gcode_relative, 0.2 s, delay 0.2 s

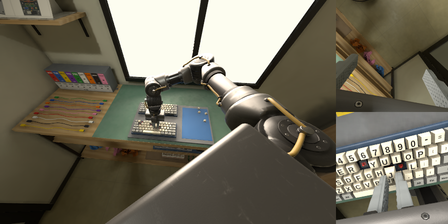R 489 -190 844, -12 9 -99, -62 -79 0, 13. L 432 450 1195, 0 0 -100, 0 100 0, 110. Head -33 50. Camera 115 -41 1457, 54 -35 -77, -54 -84 0

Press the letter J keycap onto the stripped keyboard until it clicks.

T1 G91 G1 X-0.8 Y0.5 Z-3.9 A0.4 B-0.3 C0.5 S3.4
